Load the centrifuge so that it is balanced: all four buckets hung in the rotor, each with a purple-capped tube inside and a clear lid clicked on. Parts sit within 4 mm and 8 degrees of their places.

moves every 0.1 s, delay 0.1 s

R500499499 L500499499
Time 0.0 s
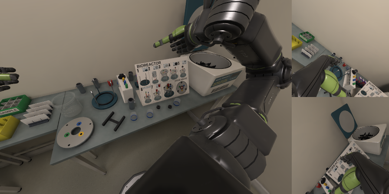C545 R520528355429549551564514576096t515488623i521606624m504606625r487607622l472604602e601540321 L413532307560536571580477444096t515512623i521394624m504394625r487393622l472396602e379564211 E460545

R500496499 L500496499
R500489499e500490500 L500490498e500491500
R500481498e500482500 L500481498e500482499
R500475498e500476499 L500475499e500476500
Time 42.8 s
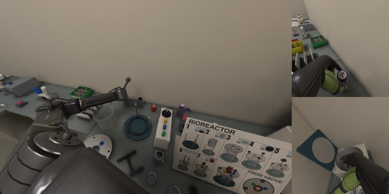C544 R624528258523549584593514467096t515488623i521606624m504606625r487607622l472604602e620540170 L458628391527583549588500452020t515478624i515431625m507455563r490457556l478458551e404581315 E530544

Lt500506500i500491500m500501506r500501504l501502505
Lt500503500m500500506r500502507l500501504
L499497499i500499500m500500506
L500484499m499500505r500500503l500500502
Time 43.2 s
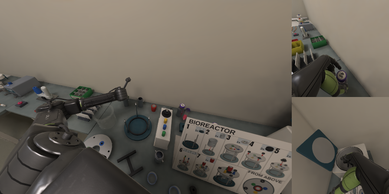C544 R624528258523549584593514467096t515488623i521606624m504606625r487607622l472604602e620540170 L458628391527583549588500452032t515485624i515421626m507456568r490459561l479460555e404581315 E530544

L504471498500502500500r500500502
L517469494501509500500m500500502r500500502e499489504
L532474491501516500500r500500502l500500502e501492505
L543480489501521500500
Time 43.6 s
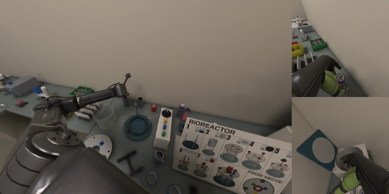C544 R624528258523549584593514467096t515488623i521606624m504606625r487607622l472604602e620540170 L462618390530583548585500447032t515485624i515421626m506456573r490460564l478460557e404578316 E530544

L550487487501524499500r500500501
L553492487501526499500l501500501
L553494488501526499500
L553494488501526498500l501501501
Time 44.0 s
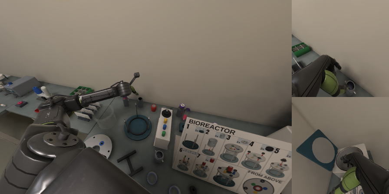C543 R624528258523549584593514467096t515488623i521606624m504606625r487607622l472604602e620540170 L483612385544582536562501422031t515485624i515421626m506456574r490460566l478460559e407579318 E530544

L553495488501526498500e516505510
L553494490501526498500
L553493490501525497500
L554493490500525497500
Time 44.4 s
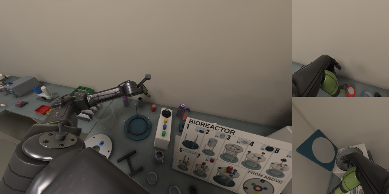C544 R624528258523549584593514467096t515488623i521606624m504606625r487607622l472604602e620540170 L504611380555581519532501405031t515485624i515421626m506456574r490460566l479461560e415582323 E530544

L554493489500525497500
L553493487500524497500
L553495484500524497500e532501513
L553497481500523496500e533500512
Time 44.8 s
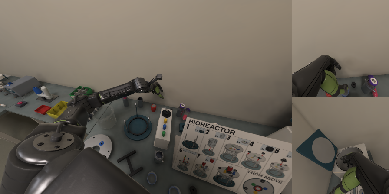C544 R624528258523549584593514467096t515488623i521606624m504606625r487607622l472604602e620540170 L528608375562579497495500400031t515485624i515421626m506456574r490460566l479461560e427585328 E530544

L552499478499523496500
L551502475499522497500
L550504473499521498500
L549506470499520498500
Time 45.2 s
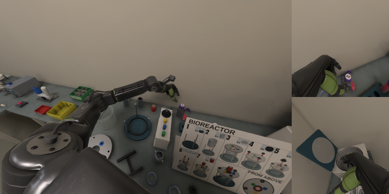C544 R624528258523549584593514467096t515488623i521606624m504606625r487607622l472604602e620541170 L554608365560575472457500409031t515485624i515421626m506456574r490460566l479461560e442586333 E530544

L549506470499520498500
L548507470499519498500
L547507470499518498500
L547508470499517498500
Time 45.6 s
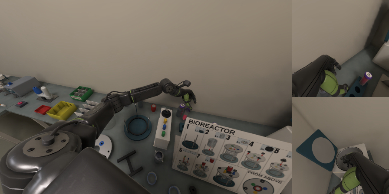C544 R624528258523549584593514467096t515488623i521606624m504606625r487607622l472604602e620541170 L575611351550573453432499426031t515485624i515421626m506456574r490460566l479461560e462587333 E530544

L546507471500516498500
L537505477500513499500
L527502484500509499500
L513501492
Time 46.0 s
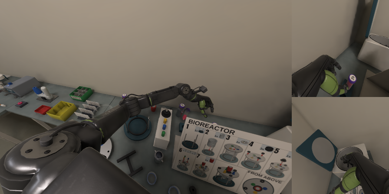C544 R624528258523549584593515467096t515488623i521606624m504606625r487607622l472604602e620540170 L593614340540571442418500443031t515485624i515421626m506456574r490460566l479461560e484587328 E530544

L503499497
L498499500500500500500
hold
hold
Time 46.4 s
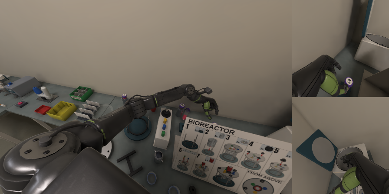C544 R623528258523549584593514467096t515488623i521606624m504606625r487607622l472604602e619540170 L598615337537571440415500448031t515485624i515421626m506456574r490460566l479461560e489586326 E530544

hold
hold
L498499500
L497499501
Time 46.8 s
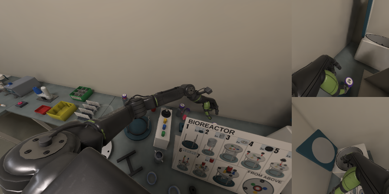C544 R624528258523549584593515467096t515488623i521606624m504606625r487607622l472604602e619540170 L598615337537571440415500448031t515485624i515421626m506456574r490460566l479461560e489586326 E530544

hold
hold
hold
L501509492e501503498
